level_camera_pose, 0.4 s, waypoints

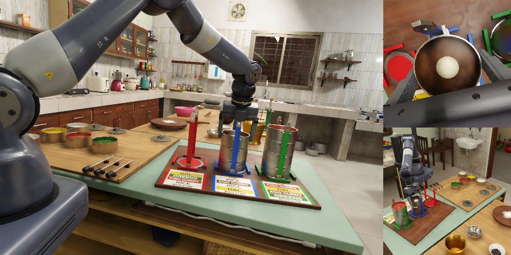R 168 182 752, 2 97 26, 99 0 -11, 96. Base. Camera 316, 2 22 98, 100 -9 0
R542546438502597526599500489096 B500500500

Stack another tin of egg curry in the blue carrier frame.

R542546438503597526599500489110
